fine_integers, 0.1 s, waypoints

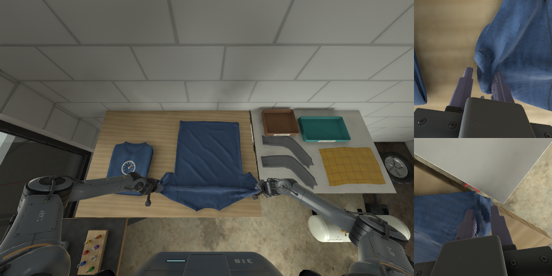R 243 -339 33, 0 0 -100, -74 -67 0, 25. L 252 315 32, 1 0 -100, -26 -97 0, 31. Base. Head 0 69. Camera 216 0 1013, 36 0 -93, 0 -100 0
24274,-33865,3322,28661,-12765,-6,2465,25218,31474,3214,-31118,4062,-119,3141,0,0,0,-1,11988

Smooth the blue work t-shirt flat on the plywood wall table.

24163,-34065,6373,28625,-12774,-7,4319,25126,31659,6268,-31112,4066,-123,4042,10,0,0,-36,11917
